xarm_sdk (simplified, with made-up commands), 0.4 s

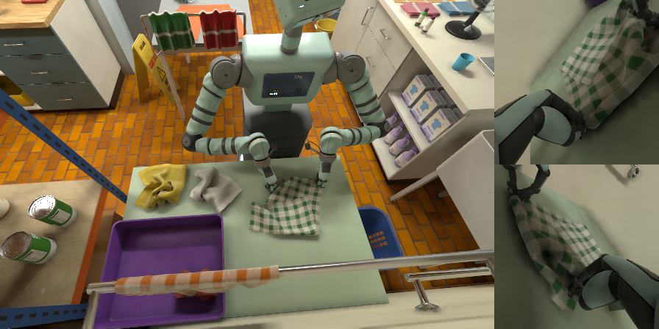R 401 -78 851, 7 2 -100, 93 35 7, 0, tips 12 40 101, 16 47 104, 3 44 103. L 396 129 853, -1 1 -100, -99 11 1, 0, tips 13 -37 102, 15 -48 105, 4 -47 104. Base. Camera 790 -212 1716, -50 5 -86, 8 100 1
right.set_servo_cartesian([401.3, -77.9, 851.4, 176.0, 0.0, 110.7])
right.set_gripper_position(0)
right.move_thumb(12.0, 40.2, 101.3)
right.move_index(15.6, 46.9, 104.4)
right.move_middle(3.2, 44.3, 103.1)
left.set_servo_cartesian([395.5, 129.0, 852.7, 179.5, 0.4, -96.1])
left.set_gripper_position(0)
left.move_thumb(12.6, -37.3, 102.4)
left.move_index(15.5, -48.4, 104.9)
left.move_middle(3.9, -46.5, 103.8)
base.move(0.0, 0.0, 0.0)

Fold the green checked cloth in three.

right.set_servo_cartesian([401.3, -77.6, 851.5, 176.0, 0.0, 110.7])
right.move_thumb(12.4, 39.9, 105.0)
right.move_index(17.4, 39.4, 104.9)
right.move_middle(3.4, 39.6, 105.3)
left.set_servo_cartesian([395.6, 129.0, 852.3, 179.5, 0.4, -96.0])
left.move_thumb(15.7, -58.0, 91.3)
left.move_index(16.6, -31.1, 97.3)
left.move_middle(3.9, -41.3, 101.0)
base.move(0.1, 0.1, 0.0)
